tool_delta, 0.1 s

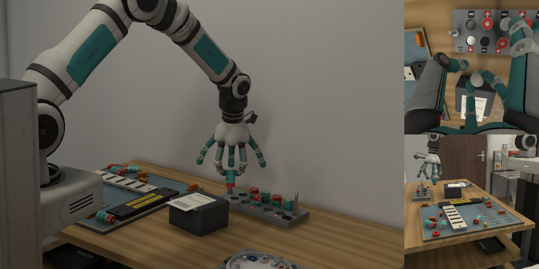R 101 512 1589, 3 98 20, -6 20 -98, 36, tips 0 -21 144, 89 -29 145, 19 21 146, -19 22 146, -89 -29 145. Base. Camera 644, 1 26 97, 100 -4 0

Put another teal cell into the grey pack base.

R556506506515501507486t500500500i500500500m496499499r505499499l500500500 B500500500
